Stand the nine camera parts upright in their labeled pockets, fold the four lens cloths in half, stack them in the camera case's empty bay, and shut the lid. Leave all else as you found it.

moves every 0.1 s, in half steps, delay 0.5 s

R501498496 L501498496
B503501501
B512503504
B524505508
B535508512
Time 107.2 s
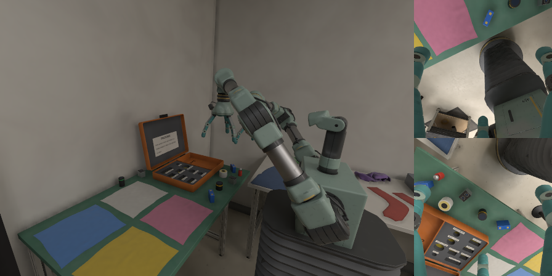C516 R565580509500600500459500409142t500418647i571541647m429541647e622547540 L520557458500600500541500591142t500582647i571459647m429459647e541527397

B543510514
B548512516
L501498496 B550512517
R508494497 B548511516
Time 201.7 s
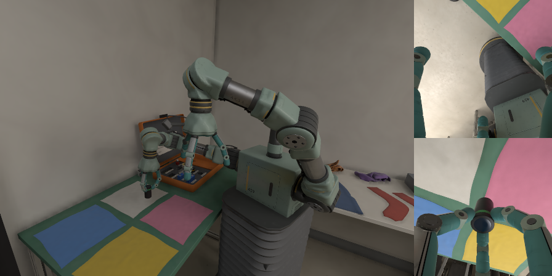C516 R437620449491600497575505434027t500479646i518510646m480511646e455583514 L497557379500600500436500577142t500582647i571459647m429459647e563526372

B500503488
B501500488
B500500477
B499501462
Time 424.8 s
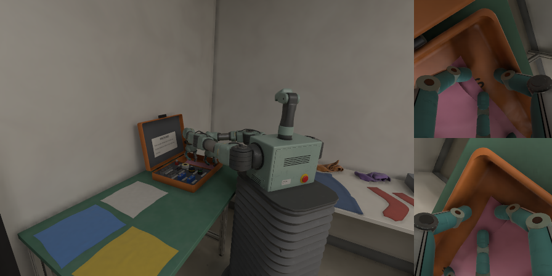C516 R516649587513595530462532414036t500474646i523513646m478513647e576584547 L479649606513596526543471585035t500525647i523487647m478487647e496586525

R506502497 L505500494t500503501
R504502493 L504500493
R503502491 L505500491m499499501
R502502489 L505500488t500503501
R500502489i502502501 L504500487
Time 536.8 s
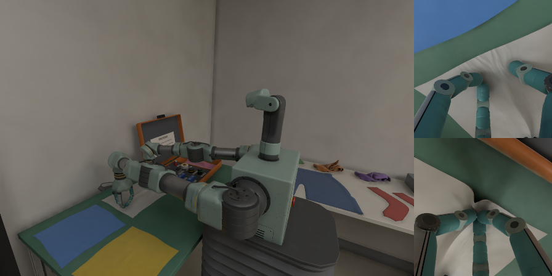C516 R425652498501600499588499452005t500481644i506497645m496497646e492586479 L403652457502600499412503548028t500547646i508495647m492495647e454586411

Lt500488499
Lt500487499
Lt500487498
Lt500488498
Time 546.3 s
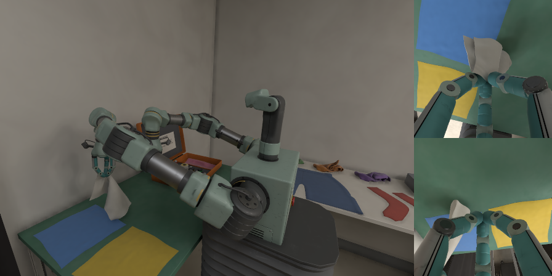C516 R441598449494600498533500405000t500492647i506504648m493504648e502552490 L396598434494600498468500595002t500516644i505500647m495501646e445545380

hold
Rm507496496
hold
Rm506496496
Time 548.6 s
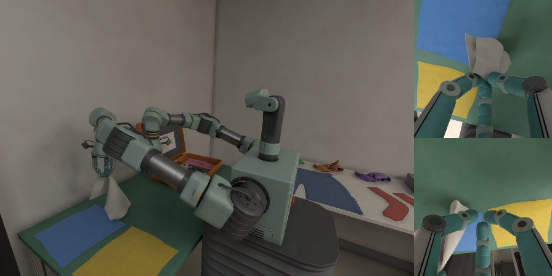C516 R442598449494600498533500405010t500482646i509505646m491505647e502552491 L396598434494600498468500595002t500516644i505500647m495501646e445545380

Rt500490500
Rt500489500
Rt500489499
Rt500490499
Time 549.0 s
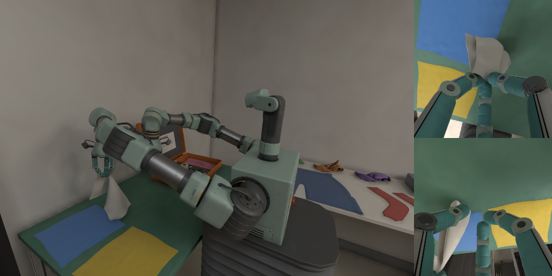C516 R442598449494600498533500405018t500469648i509505647m491505647e502552491 L396598434494600498468500595002t500516644i505500647m495501646e445545380

Rt500492499
R501498501t500495499
R500498503
hold
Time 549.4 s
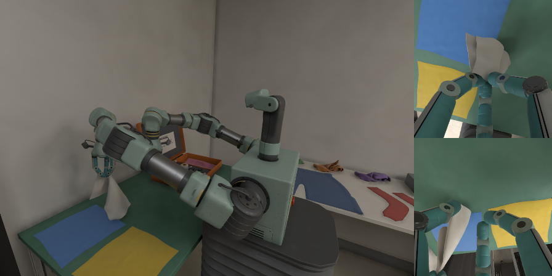C516 R442598449494600498533500405027t500456648i509505647m491505647e502552491 L396598434494600498468500595002t500516644i505500647m495501646e445545380

hold
hold
R503502503497500503500
R503508506497498506500
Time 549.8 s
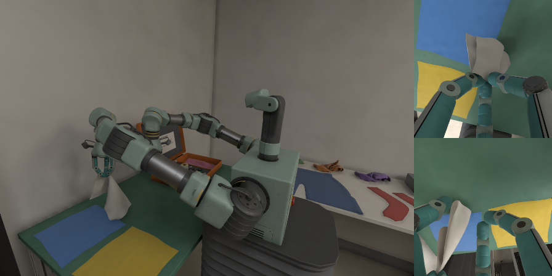C516 R441598449494600498533500405034t500445647i509505647m491505647e502552491 L396598434494600498468500595002t500516644i505500647m495501646e445545380

R502516510495496509500
R500522511493492513500
R498530514489490517500
R498536517487488520500
R498544520484486523500
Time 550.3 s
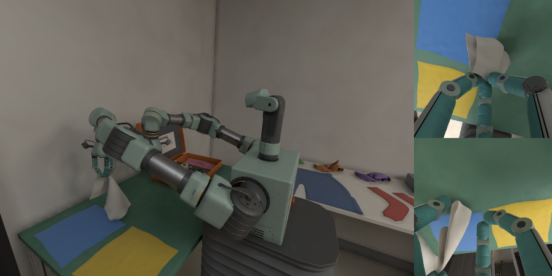C516 R441598449494600498533500405034t500444647i509505647m491505647e502552491 L396598434494600498468500595002t500516644i505500647m495501646e445545380

R494550521483486527500
R491552519483486530500
R486554515481486532500
R482554508481486532500
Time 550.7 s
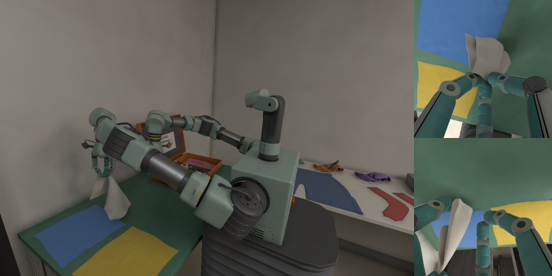C516 R441601451489599494535499406034t500444647i509505647m491505647e504557496 L396598434494600498468500595002t500516644i505500647m495501646e445545380

R477554501481488532500
R470552494483490533500
R466552487483492533500
R461550483484492535500
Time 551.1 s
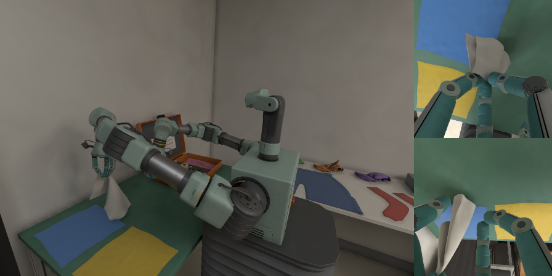C516 R439610454474595483544496410034t500444647i508505647m491505647e508569507 L396598434494600498468500595002t500516644i505500647m495501646e445545380

R461550480483492533500
R463546481484494532500
R467542483485494527500
R473534485488496524500
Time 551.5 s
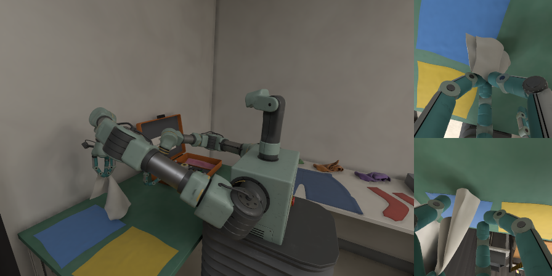C516 R434620455459586470552495414034t500444647i508505647m491505647e513584513 L397598434494600498468500595002t500516644i505500647m495501646e445545380

R478526488489496520500
R485518489493498516500
R491512492495498512500
R496506496
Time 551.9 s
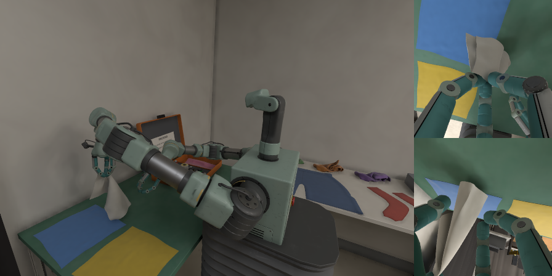C516 R427628451445574460556497417034t500444647i508505647m491505647e516600513 L397598434494600498468500595002t500516644i505500647m495501646e445545380

hold
R501498499
hold
hold
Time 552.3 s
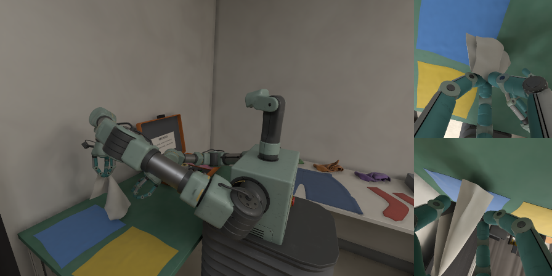C516 R422633449438564455559499419034t500444647i508505647m491505647e518610511 L397598434494600498468500595002t500516644i505500647m495501646e445545380

hold
hold
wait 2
R500498497
R497502494
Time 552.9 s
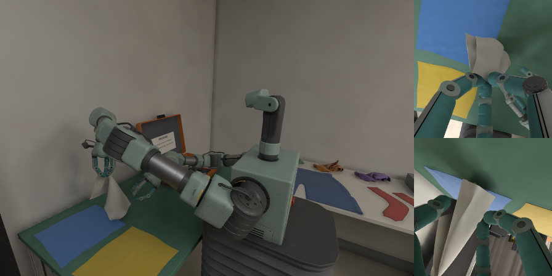C516 R421634449436561453559500419034t500444647i508505647m491505647e519612510 L397598434494600498468500595002t500516644i505500647m495501646e445545380

R494504492
R493508490
R490510488
R487514485
R484516482
R482518481
R482518481
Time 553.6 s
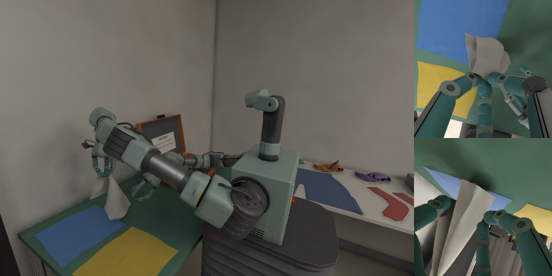C516 R420635448436561453559500419034t500444647i508505647m491505647e518612510 L397598434494600498468500595002t500516644i505500647m495501646e445545380

R482516484
R485512486
R490510488
R494506492
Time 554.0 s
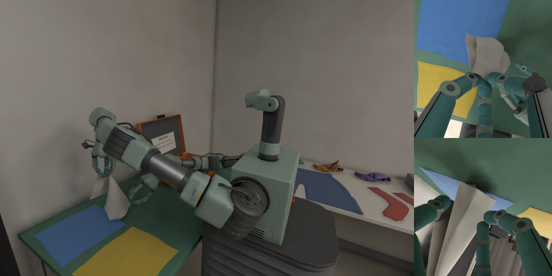C516 R418637446436561453559500419034t500444647i508505647m491505647e516613507 L397598434494600498468500595002t500516644i505500647m495501646e445545380

R497504494
R500500497
R501500499
hold
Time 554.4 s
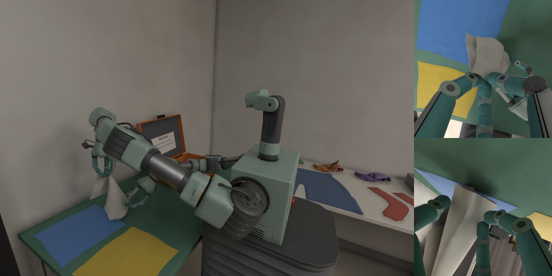C516 R414641443436561453559500419034t500444647i508505647m491505647e514615503 L396598434494600498468500595002t500516644i505500647m495501646e445545380

hold
R501498499t500506500i496498500m505497500
R500498497
R500500497t500505500i495497500m505497500
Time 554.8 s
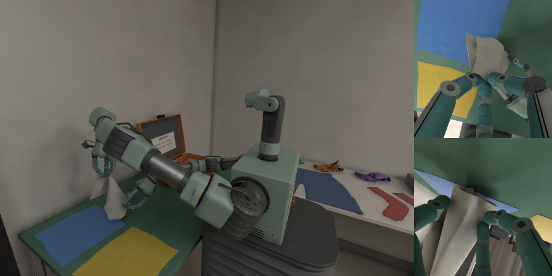C516 R413642442436561453559500419034t500444647i508505647m491505647e513615502 L396598434494600498468500595002t500516644i505500647m495501646e445545380

R500500497t500505500i494497499m506497499
R499500499t500505500i493497499m507497499
R500498500t500505500
R500498503t500505500m506498498
R500496503t500505500
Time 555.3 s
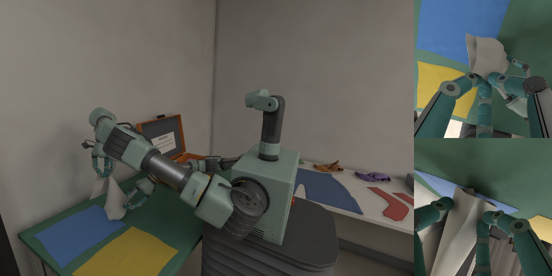C516 R413642442436561453559500419029t500449647i507504647m493504647e513615501 L396598434494600498468500595002t500516644i505500647m495501646e445545380

R499496504t500505500
R499496504t500505500
R499496504t500505500
R499496504t500505500
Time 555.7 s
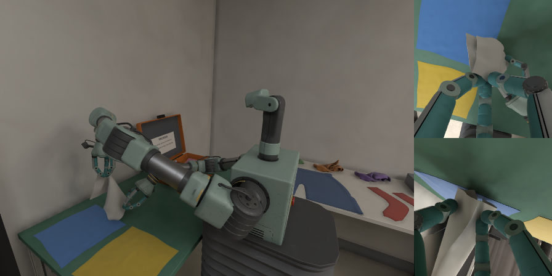C516 R412643442436561453559500419022t500455647i506502649m494501649e512616501 L396598434494600498468500595002t500516644i505500647m495501646e445545380

R499496504t500505500
Rt500505500
R500498503t500505500
R500498503t500505500
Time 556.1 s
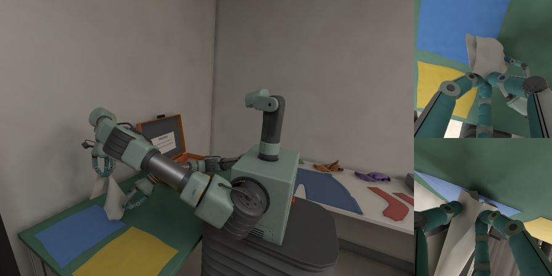C516 R412643443436561453559500419018t500461647i506501649m494501649e512615501 L396598434494600498468500595002t500516644i505500647m495501646e445545380

R499498504t500505500
R499496504t500505500
R499496504t500505500
R500496503t500505500
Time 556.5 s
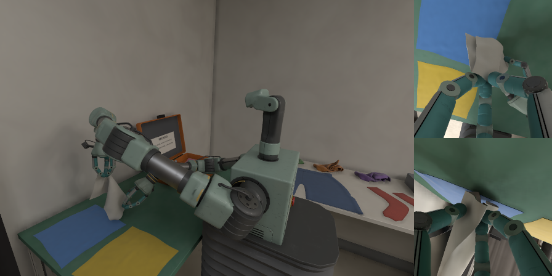C516 R411643443436561454559500419014t500468647i506501649m494501649e512615501 L396598434494600498468500595002t500516644i505500647m495501646e445545380

R500496503t500505500
R500496503t500505500
R499496504t500505500
Rt500505500
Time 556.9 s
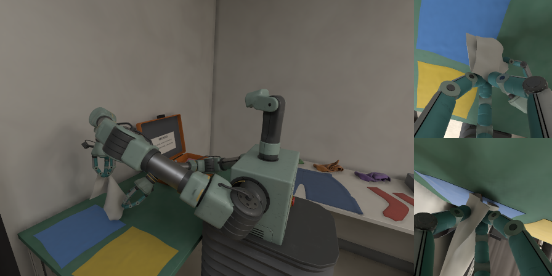C516 R411643444436561453559500419010t500474647i506501649m494501649e512615501 L396598434494600498468500595002t500516644i505500647m495501646e445545380

R500498503t500505500
Rt500505500
Rt500505500
Rt500506499
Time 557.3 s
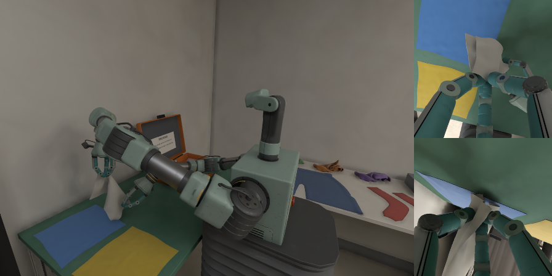C516 R410643445436561454559500419005t500480647i506501649m494501649e512615501 L396598434494600498468500595002t500516644i505500647m495501646e445545380

Rt500507499
Rt500505498i489495494m511495494
Rt500511494i481489488m519489487
Rt500517490i474485480m526484480
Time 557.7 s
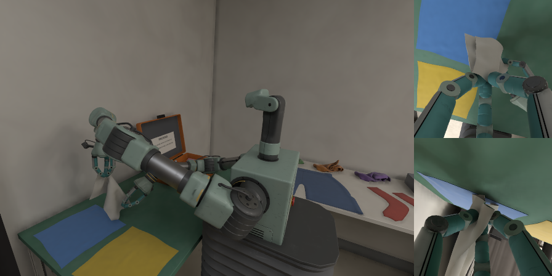C516 R410643445436561453559500419002t500485647i506502649m494502650e512614501 L396598434494600498468500595002t500516644i505500647m495501646e445545380

Rt500519489i473484478m528484478
hold
Ri473485479
hold
hold
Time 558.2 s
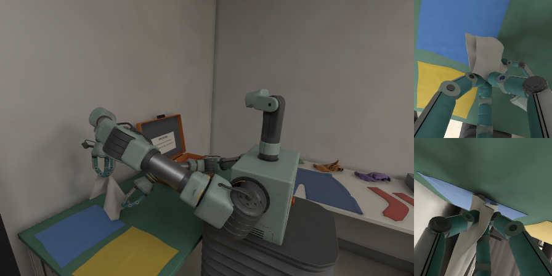C516 R410643445436561454559500419000t500488647i505503649m495503650e512615501 L396598434494600498468500595002t500516644i505500647m495501646e445545380

hold
hold
hold
hold
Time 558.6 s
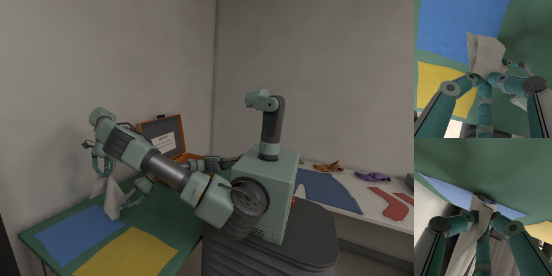C516 R410643445436561453559500419000t500488647i505502649m495503649e512615501 L396598434494600498468500595002t500516644i505500647m495501646e445545380

hold
hold
hold
hold
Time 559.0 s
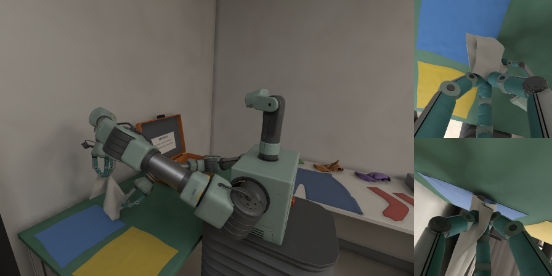C516 R410643445436561454559500419000t500488647i505502649m495503649e512615501 L396598434494600498468500595002t500516644i505500647m495501646e445545380

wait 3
R504496498501500499500
R508494500
R513490501503502494500
R521486504504502493500
R526482505505504488500
R534478507508506486500
R538474509509508481500
R544464508512508478500
